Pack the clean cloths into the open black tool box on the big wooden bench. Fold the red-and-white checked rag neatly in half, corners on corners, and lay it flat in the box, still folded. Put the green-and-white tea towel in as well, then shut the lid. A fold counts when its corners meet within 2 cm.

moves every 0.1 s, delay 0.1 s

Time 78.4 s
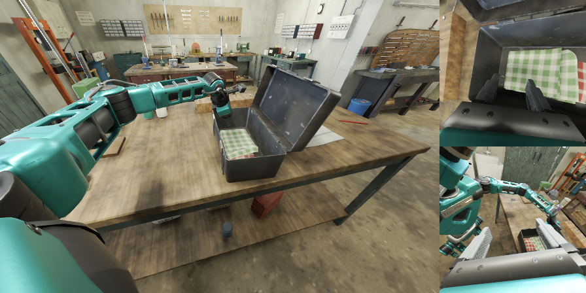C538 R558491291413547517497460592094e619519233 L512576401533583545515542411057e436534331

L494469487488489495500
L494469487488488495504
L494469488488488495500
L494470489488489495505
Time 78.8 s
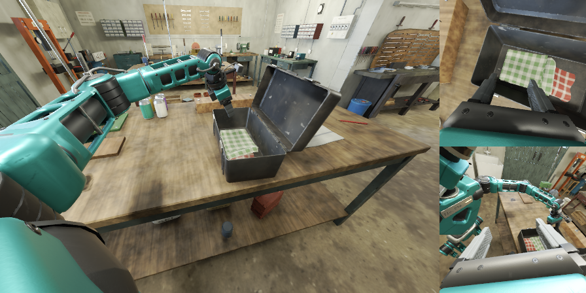C538 R558491291413547517497460592094e619519233 L509562395533588536534524409066e434528331

L493471489488489494500
L491474489488489495505
L487477490490489495500
L482480491491490496504
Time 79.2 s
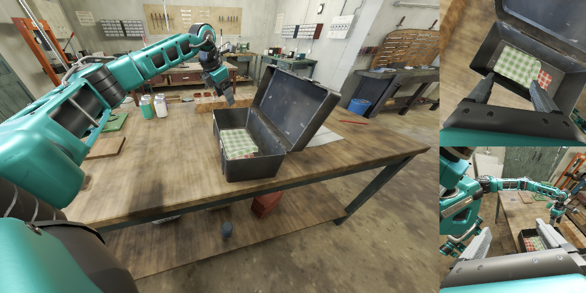C538 R558491291413547517497460592094e618519233 L505550391535590526551505414076e433524330

L472484492494491498500
L462486492498492499505
L455491492500492500500
L451495494500492500504
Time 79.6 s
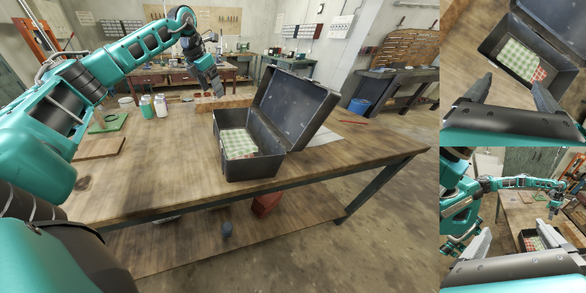C538 R558491291413547517497460592094e619519233 L491544387534590526561500421085e425523327

L450498495500493500500e465501481
L450499494500493500504
L452498494500493500500
L456498495500493500500
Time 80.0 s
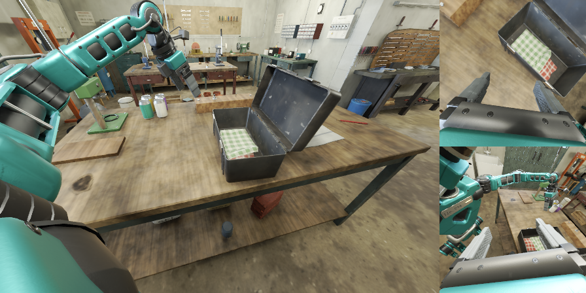C538 R558491291413547517497460592094e619519233 L467543384531590531570500429093e406525317

L467499496499495501500
L478499497499497501500
L490499499
hold
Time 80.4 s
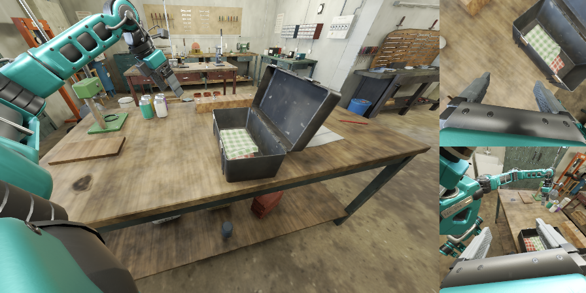C538 R558491291413547517497461592094e619519233 L456542383529590532574500433093e402525313

L500500500
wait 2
R499500501
R497500503500501501500
R495500505500502503500e501501498
R492501508500503505500e502500496
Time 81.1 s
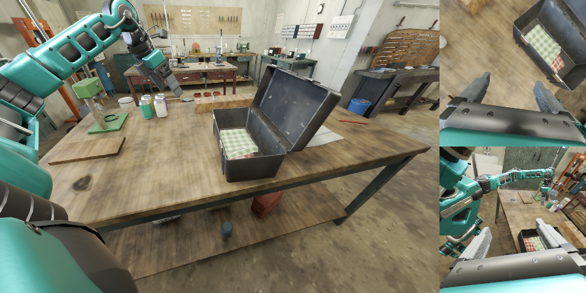C538 R557491292413546518498460592094e619519233 L456542383528591531574500433093e401526312

R490501511500505506500e503502494
R489501514501506507500e503501494
R488503516500506509500e503503494
R487504518500508511500e503504495
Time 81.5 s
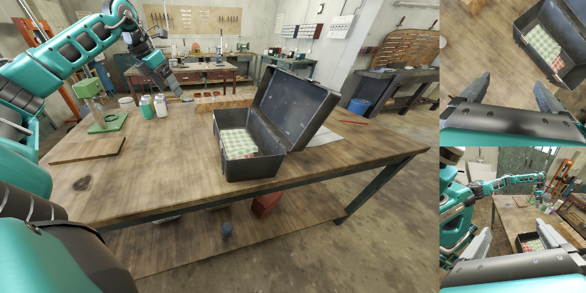C538 R552491297410537525509460591094e620520231 L456543383528591531574500433093e401526312

R488505520499509512500e504504492
R489506521499510512500e504502491
R491508522499512513500e504504491
R494510524498513514500e504505491
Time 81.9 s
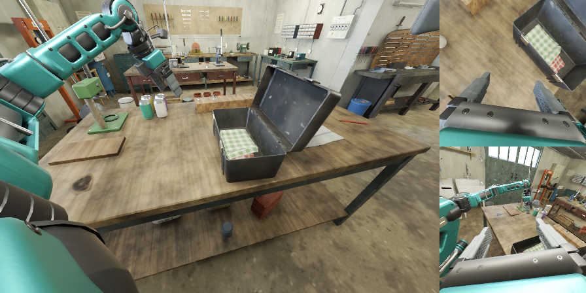C538 R547493305409523535526464590094e621521229 L456543383528591531574500433093e401526312

R498513524498514515500e504504490
R502516524497515515500e504504490
R506519522496517515500e504504489 L500500500
R511521521496518515500e504504488
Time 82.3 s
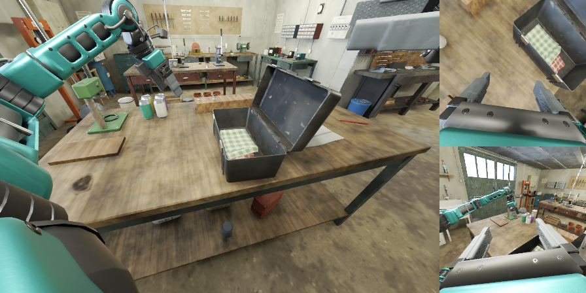C538 R546500317417503556554479581094e623523223 L456543383528591531574500433093e401526312

R515524519496518514500e504504488
R519527517495519513500
R522529513494520512500
R524531509494519511500
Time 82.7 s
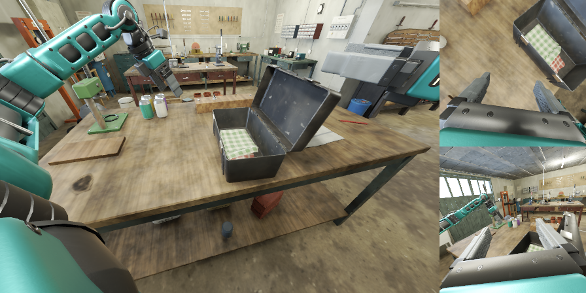C538 R553512325437493578578499563094e625525218 L456543383528591531574500433093e401526312

R525531506494519510500
R525531503494518508500
R525529500495517507500
R523528498495515506500
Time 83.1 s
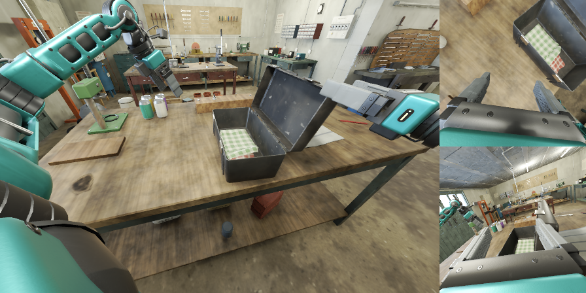C538 R563524327459493591590514541094e625526215 L456543383528591531574500433093e401526312

R520526496495513505500
R517521495495511504500
R514516495496509503500
R510512496498507502500
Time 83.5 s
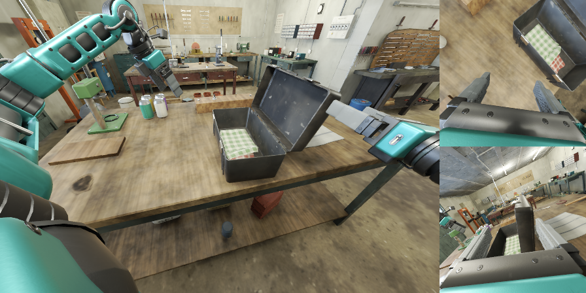C538 R573536325481498598595524519094e626528212 L456543383528591531574500433093e401526312

R506508498499504501500
Re500496500
hold
R500500500
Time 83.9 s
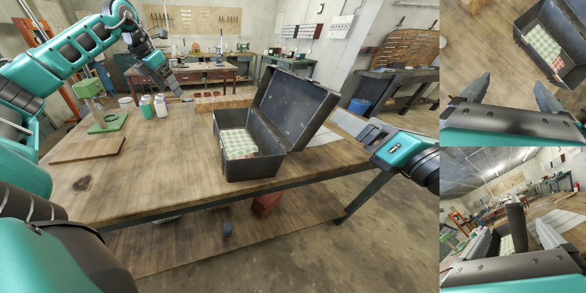C538 R575539324486500599596526514094e626528211 L456543383528591531574500433093e401526312

hold
hold
R499500506
R498500515499500500496
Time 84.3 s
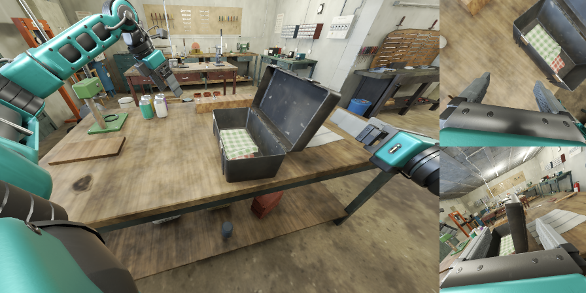C538 R575539324486500599596526514094e626528212 L456543383528591531574500433093e401526312

R497501522
R496501525500501500496
R496501526
R497501526
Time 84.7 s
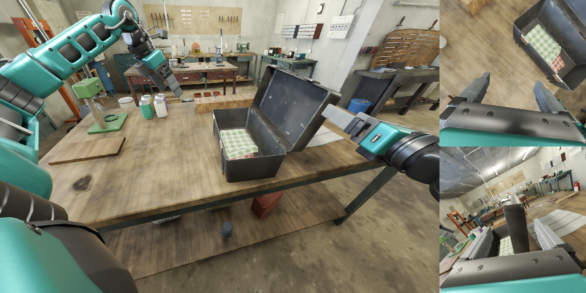C538 R574539333486500599596526513088e624528220 L456543383528591531574500433093e401526312

R496501526
R496501525500500500487
R491500519500500495500
R484497510501500489485
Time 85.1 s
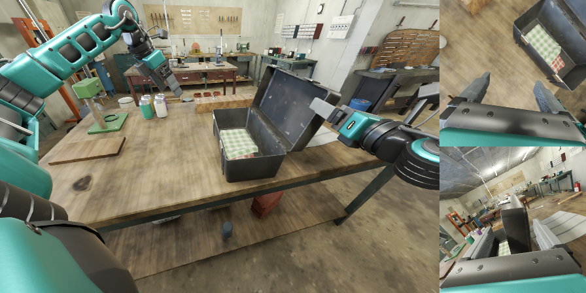C538 R572540346487500599596525513075e620528232 L456543383528591531574500433093e401526312

R476494503502499485500
R472494499502499483500
R471496497502500482500
R471498496502500482500
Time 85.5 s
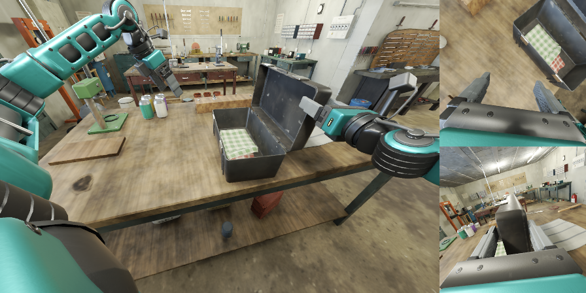C538 R562538347487500599599502513064e616520239 L456543383528591531574500433093e401526312

R471499496502499482500
R472501496502499482500
R473502496502500482500e483483517
R473504497502500482500e481481517
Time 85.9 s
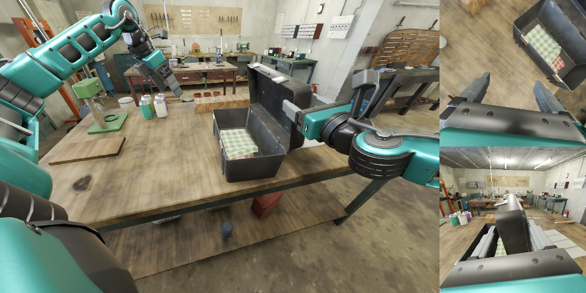C538 R551538345487500599597478513064e611515244 L456543383528591531574500433093e401526312

R473505497502499482500e480485517
R475507497502500482500
R476509497502500482500
R476511497502500482500
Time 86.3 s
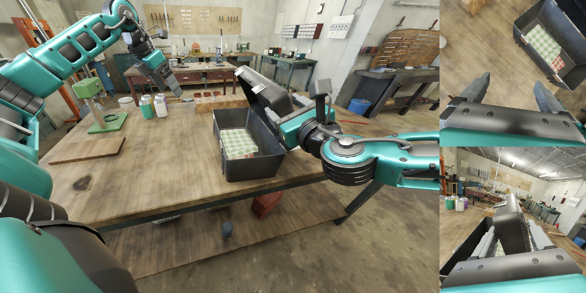C538 R540540344487501599587451512064e602508252 L456543383528591531574500433093e401526312

R477513497503500482500
R478514497503500482500
R479516497502500482500
R480517497502500482500
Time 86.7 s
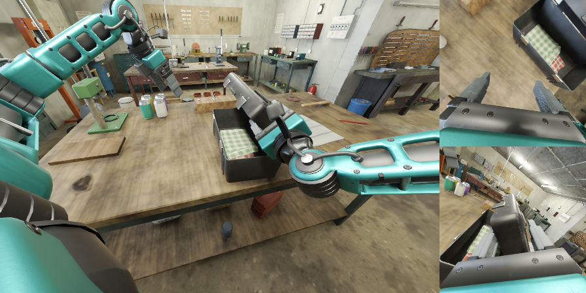C538 R528546342487500599567426509064e589506261 L456543383528591531574500433093e401525312

R481518498502500483500
R482519498502499483500
R484520498502499482500
R486520498502500483500
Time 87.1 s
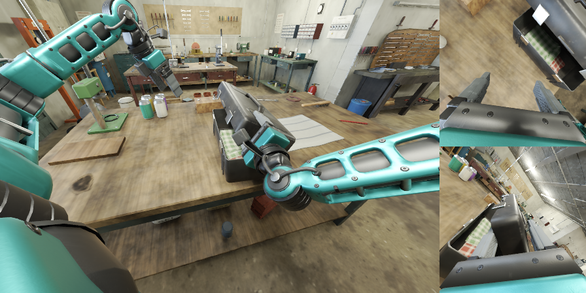C538 R521554341487501599547412507064e581506266 L456543383528591531574500433093e401525312

R488520498502500484500e486515510
R490520498502500485500e495520508
R494517497498499487500e500514504
R496511496493499490505e507504499
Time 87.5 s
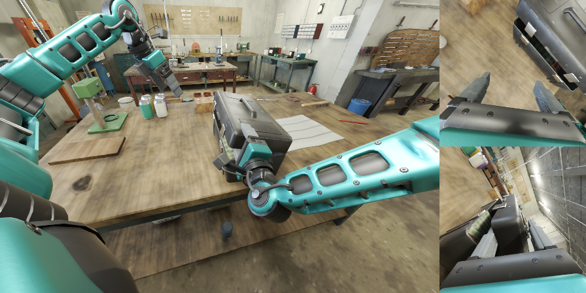C538 R515564340487501599520402504064e574513271 L456543383528591531574500433093e401525312

R498506493488498492500e510490494
R500503492484497494512
R500501492483497495500
R500500492483498494510
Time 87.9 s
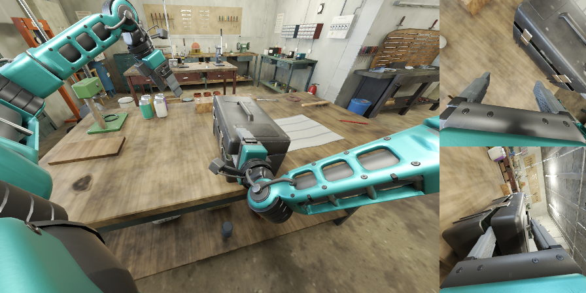C538 R514567338485522596508403523077e576506267 L456543383528591531574500433093e401526312

R500502493483499493500
R499503495483499494509
R498509498486499494500
R498514501490499494500
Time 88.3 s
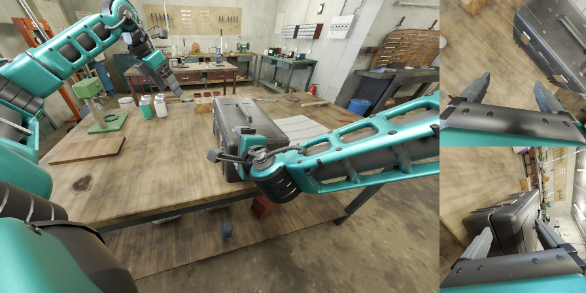C538 R514568335486544589499410544094e574496264 L456543383528591531574500433093e401526312

R499512502494500495500
R500505502
hold
hold
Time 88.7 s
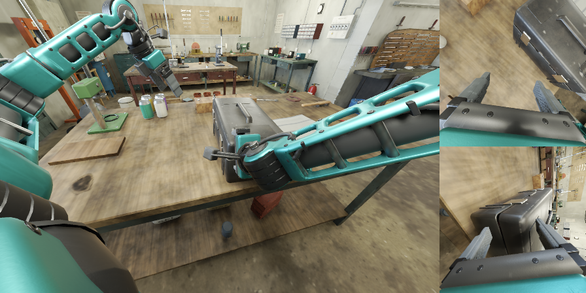C538 R513572336489553584493415553094e568494264 L456543383528591531574500433093e401525312

hold
R500502500
R500504500
R500505500
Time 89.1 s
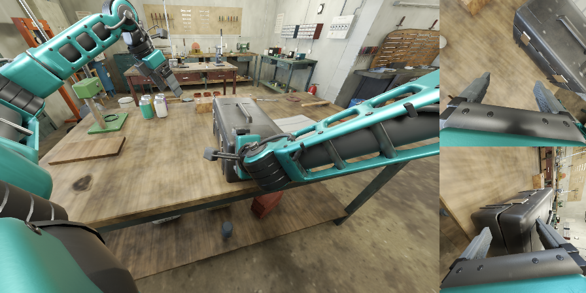C538 R513573336489553584493416553094e568494265 L456543383528591531574500433093e401526312

R500505500
R500505500
R500505500
R501506500
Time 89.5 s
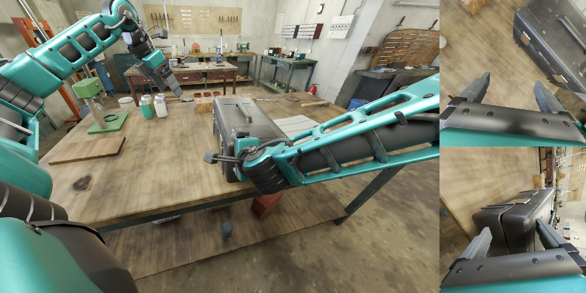C538 R513574336489553584493415553094e568496266 L456543383528591531574500433093e401526312

R501507500
R501507500
R501507500
R501509499
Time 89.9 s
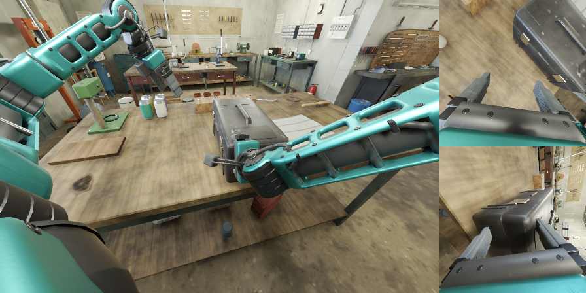C538 R513576336489552585493415551094e569497267 L456542383528591532574500433093e401526313

R501512499
hold
hold
R501502496
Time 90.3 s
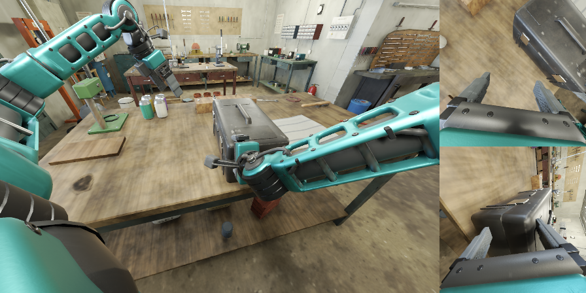C538 R513576337489550586493413549094e569499267 L456543383528591532574500433093e401526313

R502490493
R503475483
R503463473
R504463465e511467472
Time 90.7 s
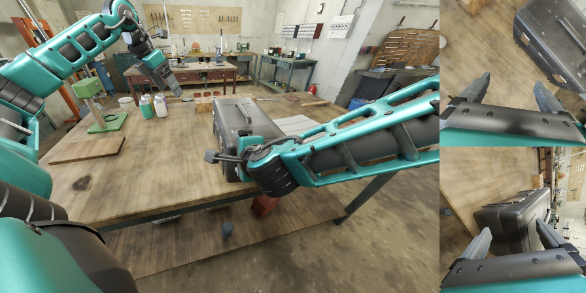C538 R514569331489553584493415553094e570492263 L456543383528591531574500433093e401526312

R505466462
R505467462
R505469464
R504477472
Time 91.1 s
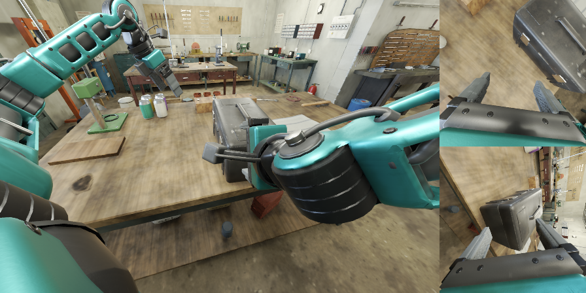C538 R516553314489553584493415553094e574478250 L456542383528591531574500433093e401525312

R502485482
R501492491
hold
hold
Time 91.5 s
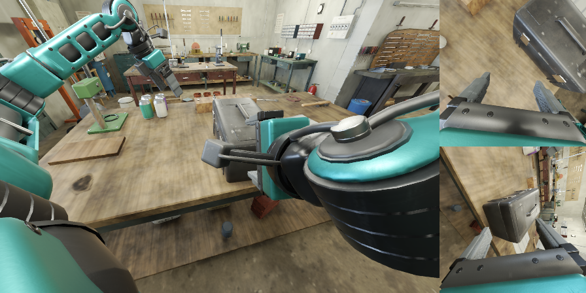C538 R518548307489553584493415553094e576471240 L456542383528591531574500433093e401525312

hold
hold
hold
hold
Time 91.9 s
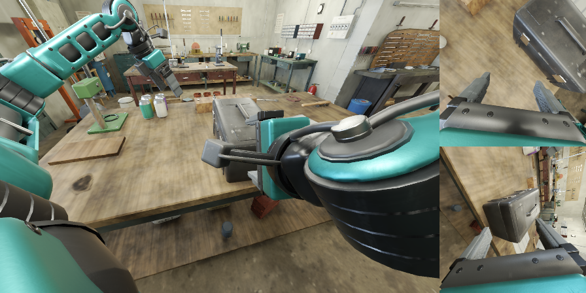C538 R518548307489553584493415553094e576471240 L456542383528591531574500433093e401525312

hold
hold
hold
hold
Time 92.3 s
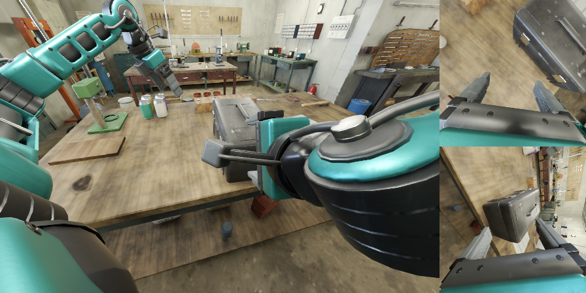C538 R518548307489553584493415553094e576471240 L456542383528591531574500433093e401525312

done
